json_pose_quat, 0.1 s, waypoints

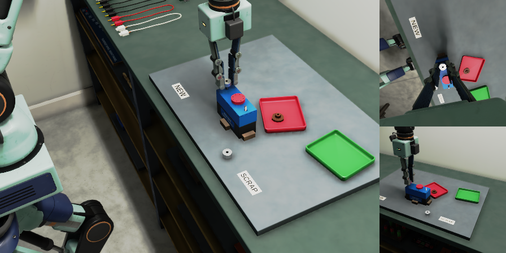R 520 -57 120, 1 0 -100, 100 -5 1, 20. Base. Camera 78 -808 761, 31 68 -67, 88 -47 -7
{"arm": {"position": [0.520, -0.057, 0.120], "rotation": [0.001, 0.725, 0.688, 0.003], "gripper": 0.020}, "base": [0.000, 0.000, 0.000]}

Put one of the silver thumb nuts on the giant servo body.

{"arm": {"position": [0.520, -0.057, 0.115], "rotation": [0.001, 0.725, 0.689, 0.000], "gripper": 0.014}}
